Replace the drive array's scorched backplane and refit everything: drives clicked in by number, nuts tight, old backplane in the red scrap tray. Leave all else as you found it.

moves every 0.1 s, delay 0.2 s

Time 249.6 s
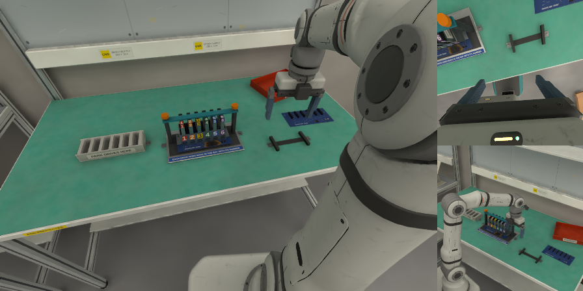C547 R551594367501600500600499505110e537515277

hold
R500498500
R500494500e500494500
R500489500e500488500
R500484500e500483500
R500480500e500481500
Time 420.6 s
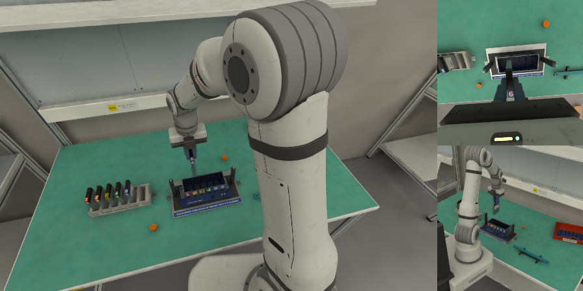C547 R479637364501600500597499524013e515522299

R538530507
R522534505
R509530502
R502517500
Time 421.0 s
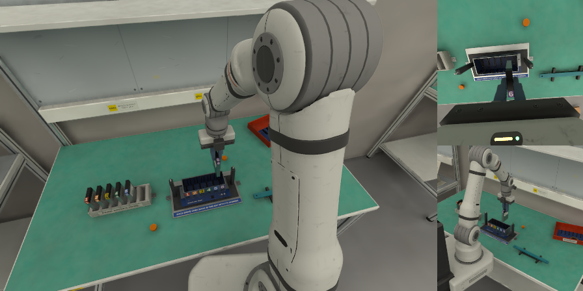C547 R499644368500600500597500524013e522522303

hold
hold
R499502500
R499504501
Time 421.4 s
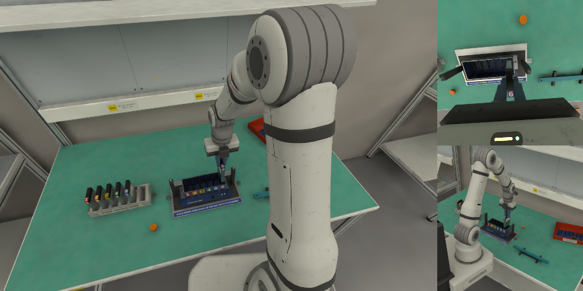C547 R502652368500600500597500525013e521524308

R499505502499500499500
R499505502
R500510501
R500515500
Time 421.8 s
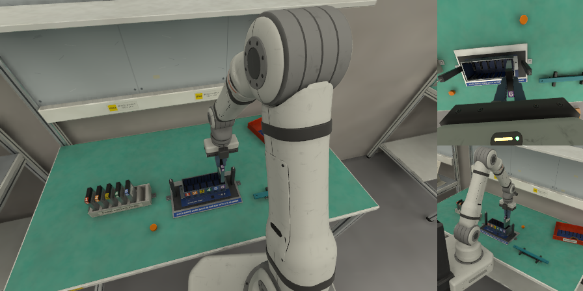C547 R502654369501600499597499525013e521525310

R500517500
R500518500
R500518499
R500517499
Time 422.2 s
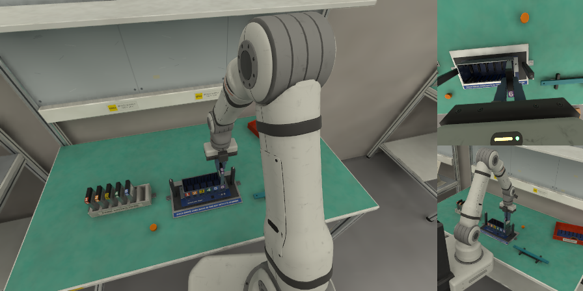C547 R502660369501600499597499525013e519528314

R500514500
R500512500
R500511500
R499513500
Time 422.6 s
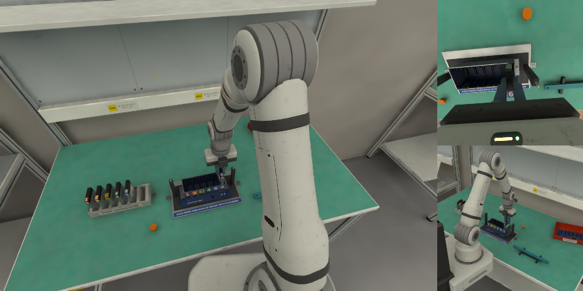C547 R502667369501600499597499525013e517531319

R499514501
R499513501
R499505501
R499497501
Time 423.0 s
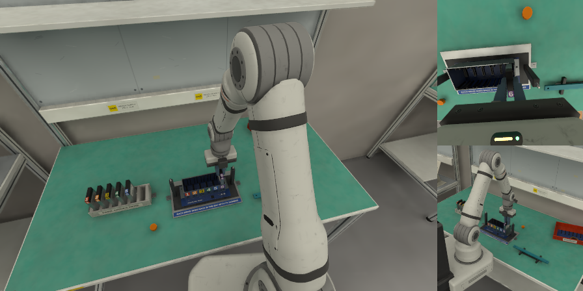C547 R501668370501600499597499525013e517532321

R499496501
R499495501
hold
hold
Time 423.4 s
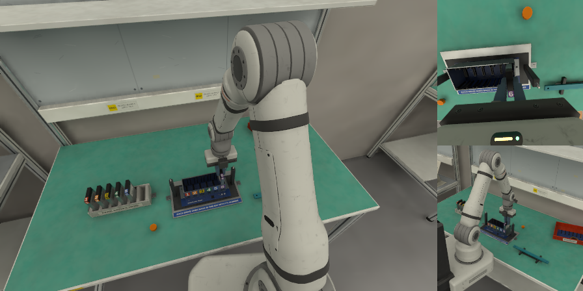C547 R502668368501600499597499525013e517531319

R499498501
R499500501500501500510
R499501501500501500506
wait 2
R501497499
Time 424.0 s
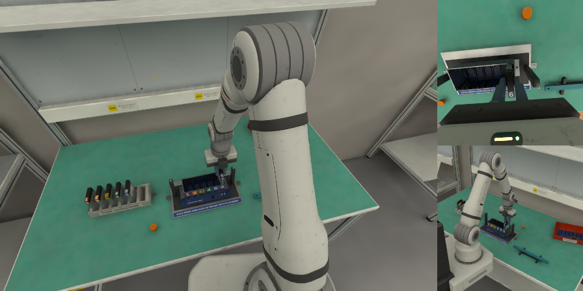C547 R502668369501600499597499524019e517532320

R500487499
R499475500
R495461499
R487454497500499500503
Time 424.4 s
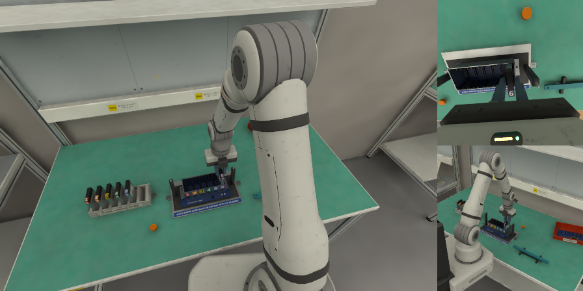C547 R502666369501600499597499524019e518530318

R471465495
R456483493500500499500
R448499492
R446508491
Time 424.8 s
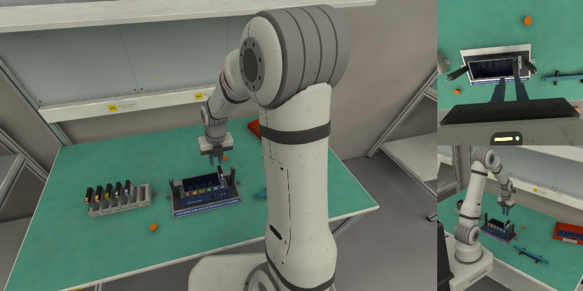C547 R495649368501600500597499524022e518524307

R447511491500500500500
R447513491
R446513491500500500500
R446512491
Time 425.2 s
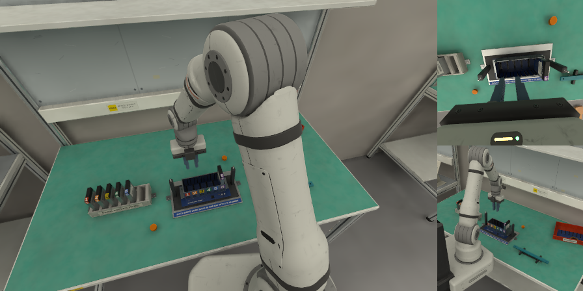C547 R472651364503600500597497524022e507527308

R447512491500500500500
R447512491500500499500
R447512491
R447512491501500500500
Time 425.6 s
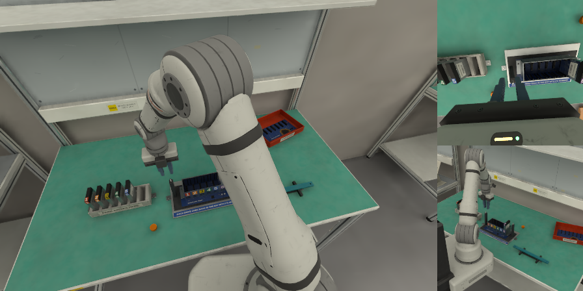C547 R449656360504600500597497524022e494534310

R447511491
R449511491
R458509493500500500500
R469507495
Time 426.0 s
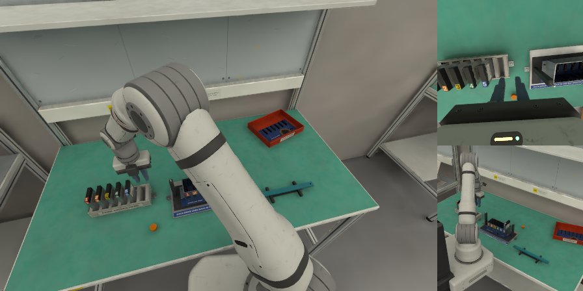C547 R426662357505600501597495524022e479544311

R484503498
R495501499
hold
hold
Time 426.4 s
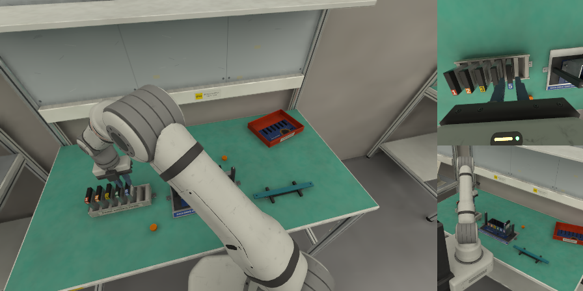C547 R412665354506600501597494524022e471551310

R501505500501499500500
R502511501
R502517501
R501519501
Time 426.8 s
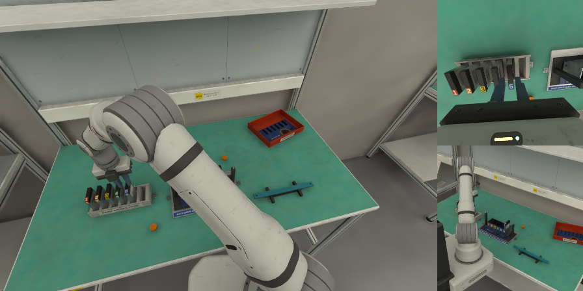C547 R412666354505600502597495524022e471551310

R500513500
hold
hold
R500499500500500500478
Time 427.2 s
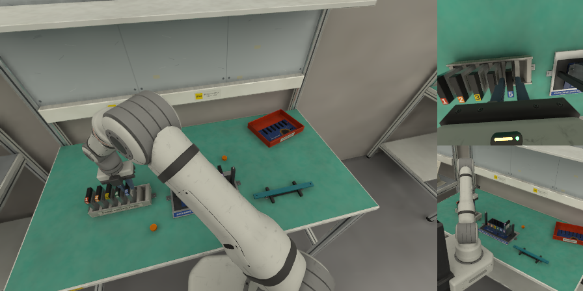C547 R412673354505600502597494525022e469555312

hold
hold
hold
R500498500
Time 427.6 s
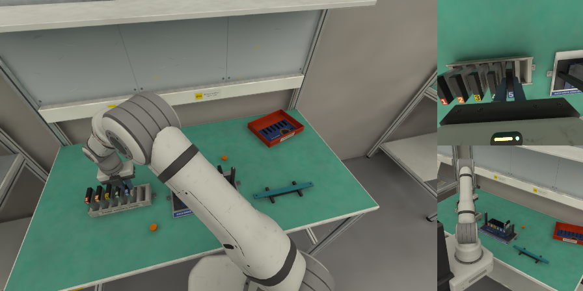C547 R412673355505600502597494525013e469555312

R500489500
R499476499
R499461498
R499451498
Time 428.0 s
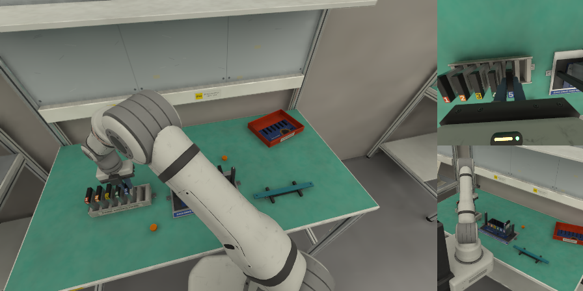C547 R412670354505600502597495525013e469554312

R502447499
R507449501
R521458503
R536469505
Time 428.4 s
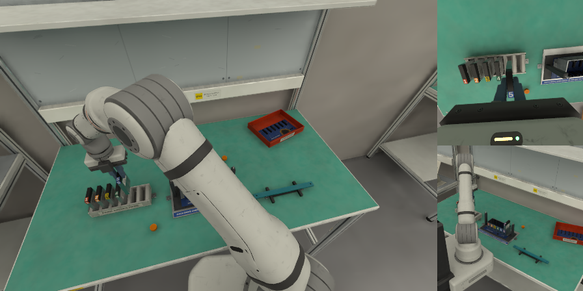C547 R412649354505600502597495525013e475545307

R546482507500500501500
R550491508
R551496509
R551497509499500500500
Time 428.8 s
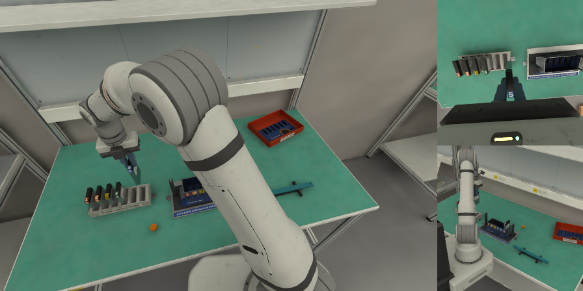C547 R428638357504600502597496525013e487535304

R552497508499500501500
R552497508
R551497508
R551497509500500500500
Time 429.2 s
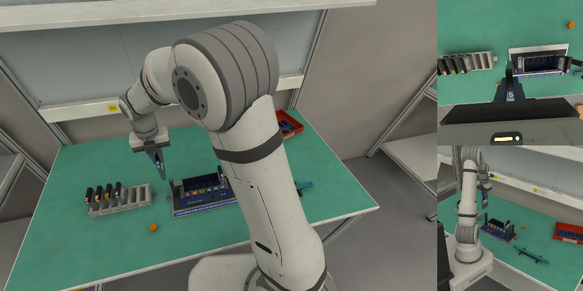C547 R451636360503600501597497525013e501527302

R551497509500500501500
R552498508
R551501508499500500500
R548507508499500500500
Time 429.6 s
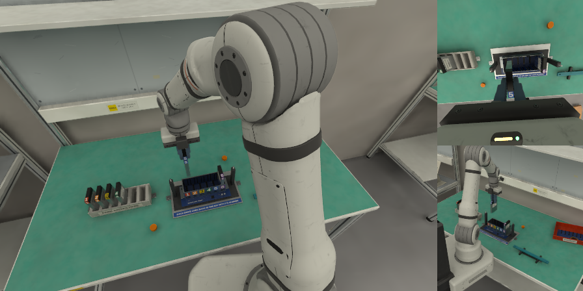C547 R473635364501600501597499525013e512523300

R539522507
R528534505500500500500
R515535503
R505528501
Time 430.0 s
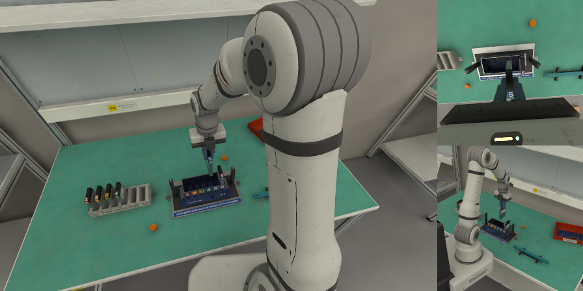C547 R492642367500600500597500525013e519522301

R501515500
hold
hold
hold
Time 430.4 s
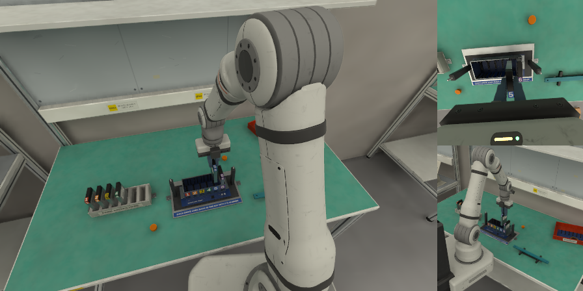C547 R495652367501600499597499525013e518525308

R499504500
R499510500
R499515499
R499517499
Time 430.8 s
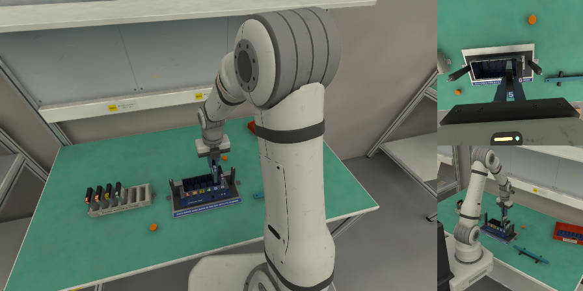C547 R495653367501600500597500525013e518525309

R500517500
R500518500
R500518500
R500517500
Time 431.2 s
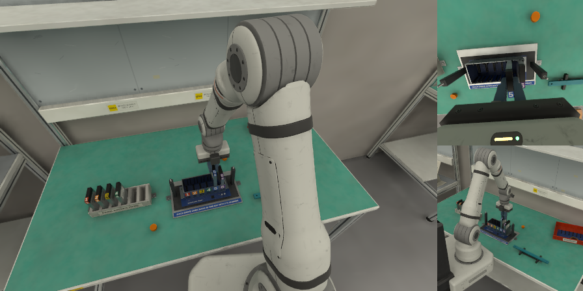C547 R495661367501600499597500525013e516528313

R500514500
R500512500
R500511500
R500513500
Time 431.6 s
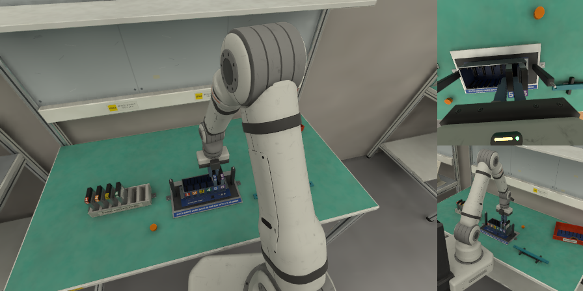C547 R495668367501600499597500525013e514532318

R499514501
R499512501
R499505501
R499497501
R499495501
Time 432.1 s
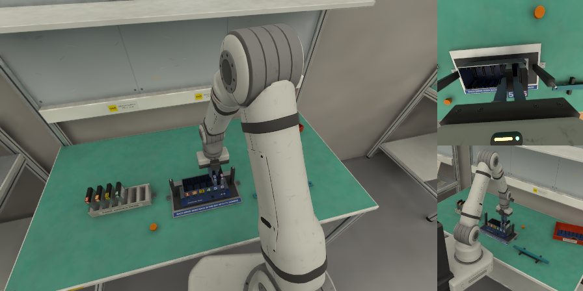C547 R494668368500600500597500525013e513532320

hold
hold
R499497501
R499500501500500500510
R499500501500500500506
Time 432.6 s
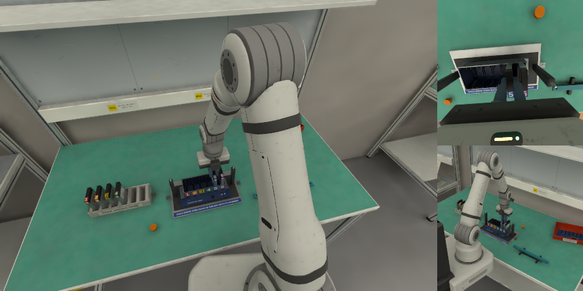C547 R495668367500600500597500525013e514532318

hold
hold
R501498499
R500487499
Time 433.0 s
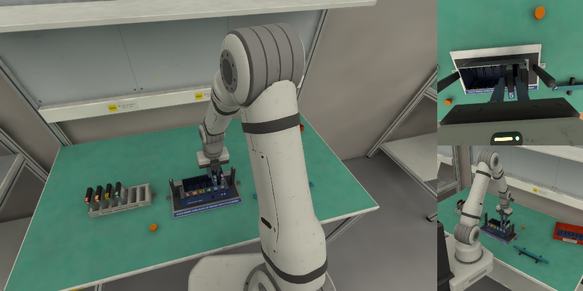C547 R495668367500600500597500525019e514532319

R499474500
R495459499
R488453497500500500503
R471464494
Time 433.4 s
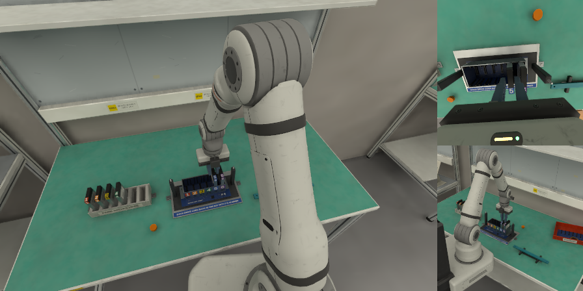C547 R494663367500600500597500525019e515529315

R456482492500500499500
R447499492
R446509491500500499500
R446512491
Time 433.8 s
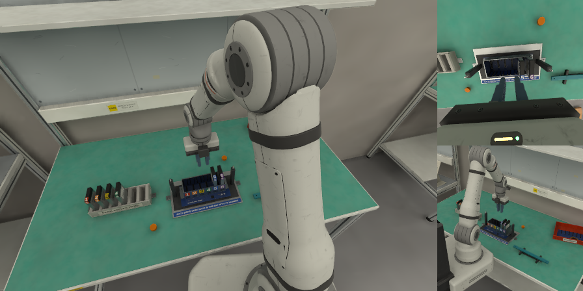C547 R483648365501600500597499525019e514525306

R445512491
R445513491500501500500
R446513490
R446512490500500500500
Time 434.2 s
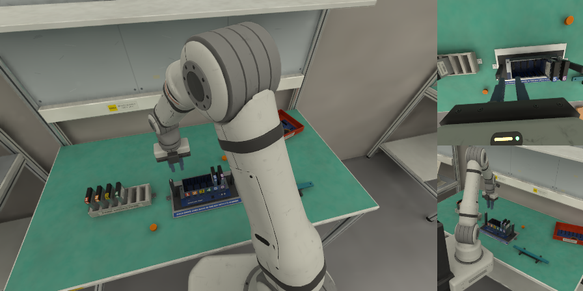C547 R459652361503600500597497525022e501530308

R446512491
R446512491500500500500
R446512491501500499500
R446512491
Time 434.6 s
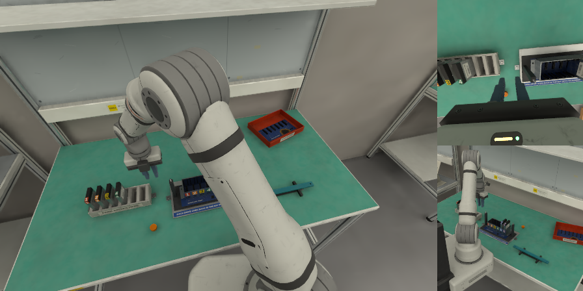C547 R435657357504600500597496524022e486538310

R447511491
R457509492
R469507494500500500500
R484503497
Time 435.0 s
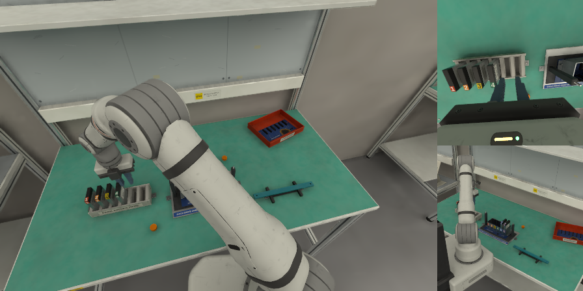C547 R412663354505600501597495524022e472550310

R495501500
hold
hold
R500505499
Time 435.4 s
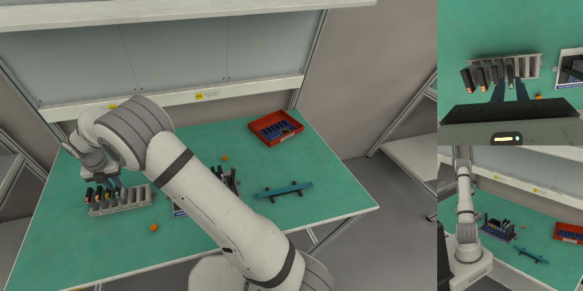C547 R403665352505600501597494524022e467555309

R500511499499500499500
R501517499
R501520500
R501513500
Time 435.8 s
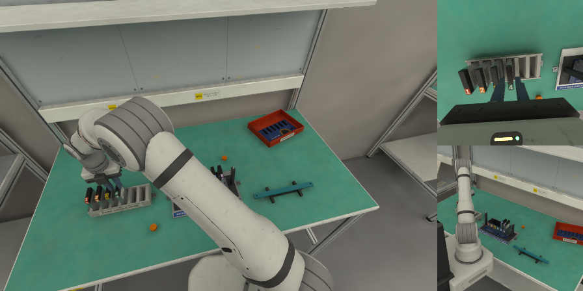C547 R403667352506600501597494524022e466557310

hold
hold
R501500500500500500478
R500500500
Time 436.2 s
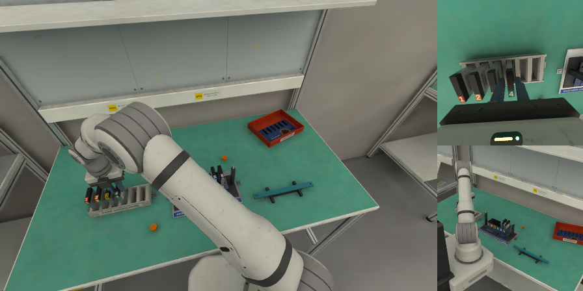C547 R404672352506600500597494524022e464559311

hold
hold
hold
hold
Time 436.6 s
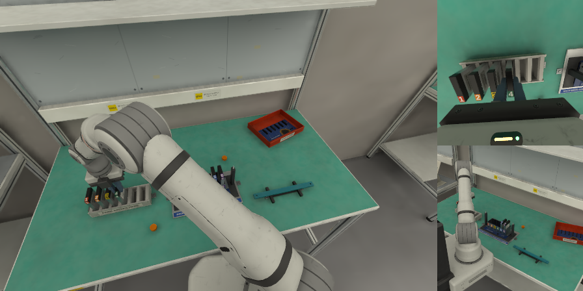C547 R404672352506600500597494524013e464559311

R500498500
R500488500
R499476500
R498461499
R498450499
R502446500
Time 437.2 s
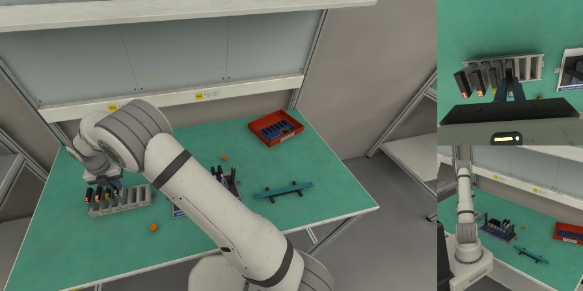C547 R403668352506600500597494524013e466557310

R509449501
R523459504
R537470506500500501500
R547483507
